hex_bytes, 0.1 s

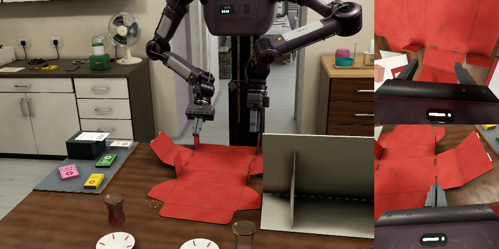R 4 590 1458, -23 61 -76, -96 0 29, 2. L 211 522 1303, -10 94 -33, 28 34 90, 84. Base. Camera 658, -2 35 93, 100 5 0

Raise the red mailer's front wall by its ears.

7F58197F2800800800FFE8167F87F78008008003C7800800800
